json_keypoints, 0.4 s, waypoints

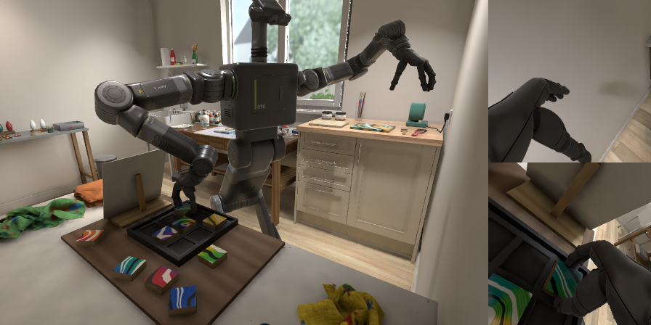R 89 -372 41, -2 2 -100, -91 -41 1, 52, tips 15 11 124, 24 79 125, 7 79 125, -10 43 56, -22 42 51. L 361 398 431, 1 0 -100, -100 0 -1, 96, tips 15 12 123, 21 -106 124, 4 -106 125, -13 -107 122, -28 -104 102. Base. Camera 898 -575 470, -83 46 -31, 49 87 -2
{"right": {"points": [91.1, -374.4, 161.2, 122.0, -357.2, 40.9, 55.8, -386.6, 41.5], "thumb": [15.0, 11.3, 124.5], "index": [24.2, 78.7, 125.3], "middle": [6.8, 78.9, 125.4], "ring": [-10.3, 43.3, 56.2], "little": [-22.0, 41.7, 51.0]}, "left": {"points": [360.1, 397.7, 550.9, 303.0, 397.6, 430.4, 419.0, 397.6, 431.3], "thumb": [15.0, 12.0, 123.1], "index": [21.1, -105.7, 124.2], "middle": [4.0, -106.2, 125.3], "ring": [-12.6, -106.9, 121.5], "little": [-28.1, -104.4, 102.2]}, "base": [0.0, 0.0, 0.000]}

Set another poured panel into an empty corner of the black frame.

{"right": {"points": [91.4, -375.4, 167.5, 124.9, -357.1, 47.2, 53.5, -388.7, 47.9], "thumb": [15.0, 8.9, 124.5], "index": [24.3, 81.4, 125.2], "middle": [6.8, 81.6, 125.3], "ring": [-10.4, 43.5, 56.0], "little": [-21.6, 41.7, 50.9]}, "left": {"points": [360.5, 397.3, 550.9, 303.3, 397.2, 430.6, 419.3, 397.2, 431.3]}}
